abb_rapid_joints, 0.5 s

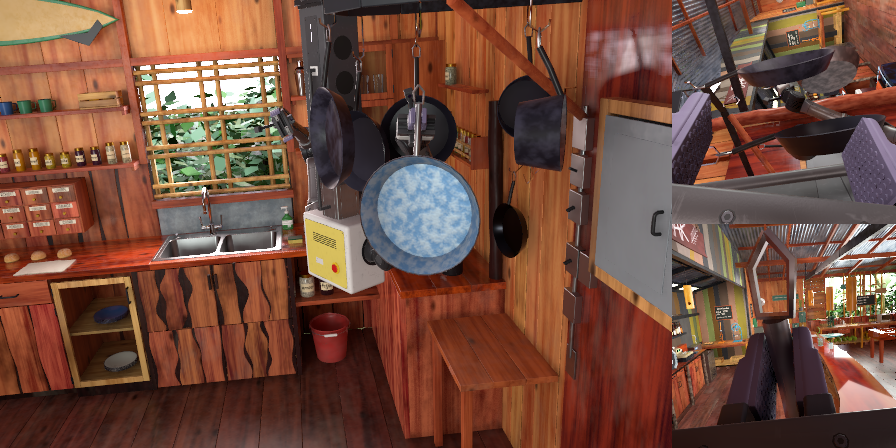R joints 8 121 120 58 146 43 -39, -267 -718 1184, -55 -70 45, -76 65 9, 16. L joints 154 29 -28 101 -32 36 -74, -167 111 1095, -54 -84 -3, 32 -18 -93, 94. Torso joints 489. Base. Camera -1238 -1716 1352, 55 78 -30, 80 -59 -7
T_ROB_R: MoveAbsJ [7.5,121.3,120.3,57.6,146.2,43.1,-39.1], vmax, fine, tool0;
T_ROB_R: g_MoveTo 15.6;
T_ROB_L: MoveAbsJ [153.8,29.4,-28.3,100.9,-31.7,35.6,-73.8], vmax, fine, tool0;
T_ROB_L: g_MoveTo 94.0;
Set_torso [489.5];
Set_base [0.0,0.0,0.0];

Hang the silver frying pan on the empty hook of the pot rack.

T_ROB_R: MoveAbsJ [8.6,123.3,119.8,54.3,145.2,42.0,-38.3], vmax, fine, tool0;
T_ROB_R: g_MoveTo 0.0;
T_ROB_L: MoveAbsJ [153.8,29.4,-28.3,101.0,-31.8,35.5,-73.8], vmax, fine, tool0;
Set_base [-0.1,0.0,0.0];
